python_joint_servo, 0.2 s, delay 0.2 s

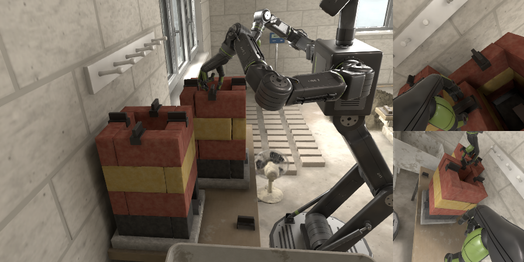R joints 85 83 -51 117 116 -85 -14, 355 -301 462, 0 0 -100, 58 81 0, 44, tips 15 6 125, 15 87 125, 6 44 74, -10 40 66, -21 39 59. L joints 93 32 -64 102 63 -100 61, 525 112 457, 0 0 -100, -100 0 0, 30, tips 15 -24 125, 23 -69 125, 7 -69 125, -10 -41 63, -22 -39 58. Torso joints 461. Base. Camera 414 1215 813, 15 -88 -44, -99 -13 -7
right.servo_j([1.481, 1.449, -0.888, 2.039, 2.025, -1.475, -0.250])
right.gripper.move(0.044)
right.move_thumb(0.015, 0.006, 0.125)
right.move_index(0.015, 0.087, 0.125)
right.move_middle(0.006, 0.044, 0.074)
right.move_ring(-0.010, 0.040, 0.066)
right.move_little(-0.021, 0.039, 0.059)
left.servo_j([1.620, 0.558, -1.121, 1.774, 1.092, -1.754, 1.057])
left.gripper.move(0.030)
left.move_thumb(0.015, -0.024, 0.125)
left.move_index(0.023, -0.069, 0.125)
left.move_middle(0.007, -0.069, 0.125)
left.move_ring(-0.010, -0.041, 0.063)
left.move_little(-0.022, -0.039, 0.058)
torso.move(0.461)
base.move(0.000, 0.000, 0.000)

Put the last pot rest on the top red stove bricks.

right.servo_j([1.482, 1.447, -0.887, 2.041, 2.025, -1.476, -0.246])
right.move_middle(0.006, 0.044, 0.075)
right.move_ring(-0.010, 0.040, 0.065)
left.servo_j([1.662, 0.610, -1.066, 1.784, 1.157, -1.797, 1.001])
left.gripper.move(0.031)
left.move_ring(-0.010, -0.041, 0.065)
left.move_little(-0.021, -0.039, 0.059)
